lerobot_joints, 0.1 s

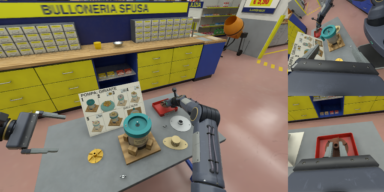R joints 21 65 -4 45 42 23 108, 790 -405 81, 79 13 -60, 15 -99 -1, 19. L joints 23 10 4 94 38 86 42, 424 210 349, 8 -86 -51, -90 15 -40, 110. Torso joints 460. Camera 58 -23 739, 78 -20 -60, -26 -97 0
{"right_j1.pos": 21.4, "right_j2.pos": 64.7, "right_j3.pos": -3.9, "right_j4.pos": 45.4, "right_j5.pos": 42.1, "right_j6.pos": 23.4, "right_j7.pos": 108.4, "right_grip.pos": 17, "left_j1.pos": 22.8, "left_j2.pos": 10.0, "left_j3.pos": 4.4, "left_j4.pos": 93.7, "left_j5.pos": 38.0, "left_j6.pos": 86.1, "left_j7.pos": 42.3, "left_grip.pos": 100, "t1.pos": 460.1}

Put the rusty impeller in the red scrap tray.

{"right_j1.pos": 21.6, "right_j2.pos": 64.7, "right_j3.pos": -3.5, "right_j4.pos": 45.8, "right_j5.pos": 42.2, "right_j6.pos": 23.0, "right_j7.pos": 107.8, "right_grip.pos": 0, "left_j1.pos": 22.9, "left_j2.pos": 10.0, "left_j3.pos": 4.4, "left_j4.pos": 93.7, "left_j5.pos": 38.0, "left_j6.pos": 86.1, "left_j7.pos": 42.3, "left_grip.pos": 100, "t1.pos": 460.2}
